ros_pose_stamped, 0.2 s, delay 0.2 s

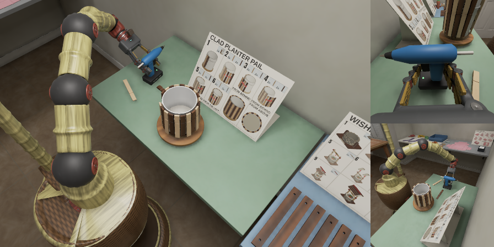R 591 296 84, 11 -86 -49, -99 -12 0, 59. Base. Camera 23 -472 1001, 40 38 -83, 69 -72 0
pose: {position: {x: 0.5915, y: 0.2963, z: 0.0842}, orientation: {x: 0.648, y: -0.572, z: 0.378, w: 0.332}}
gripper: {position: 0.0593}
base: {forward: 0.0000, left: 0.0000, turn_left: 0.000}

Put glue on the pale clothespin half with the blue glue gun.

pose: {position: {x: 0.5915, y: 0.2964, z: 0.0882}, orientation: {x: 0.648, y: -0.573, z: 0.378, w: 0.331}}
gripper: {position: 0.0533}
base: {forward: 0.0000, left: 0.0001, turn_left: 0.000}
